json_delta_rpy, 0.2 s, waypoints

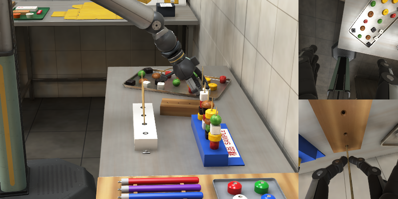R 614 -569 81, 55 -8 -83, 29 95 11, 1, tips 0 -10 145, 23 107 125, 0 8 147, -23 33 146. L 483 -55 404, 0 0 -100, 0 -100 0, 126, tips 0 76 145, 23 -74 147, 0 -74 147, -23 -74 147. Base. Camera 111 -2166 717, 18 91 -37, 98 -19 0

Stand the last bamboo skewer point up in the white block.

{"right": {"position": {"x": -0.9, "y": 0.1, "z": 14.5}, "rotation": {"roll": -0.1, "pitch": -0.1, "yaw": -0.1}, "grip": 0.01, "thumb": {"thumb_x": 0.0, "thumb_y": 3.9, "thumb_z": -2.0}, "index": {"index_x": 0.0, "index_y": -0.7, "index_z": 0.8}, "middle": {"middle_x": 0.0, "middle_y": -4.3, "middle_z": -1.5}, "ring": {"ring_x": 0.0, "ring_y": 0.6, "ring_z": 0.5}}, "left": {"position": {"x": -0.4, "y": -0.5, "z": 0.1}, "rotation": {"roll": -0.1, "pitch": 0.0, "yaw": 0.0}}, "base": {"forward": -0.1, "left": -0.6, "turn_left": 0.0}}
